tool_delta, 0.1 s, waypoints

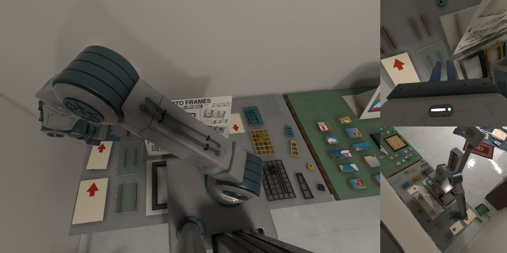R -323 624 270, 35 92 17, 93 -33 -18, 14. Base. Head -6 62. Camera 796, 0 88 47, 100 0 0

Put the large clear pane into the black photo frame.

R467461536483499486500 B500500500 E498499
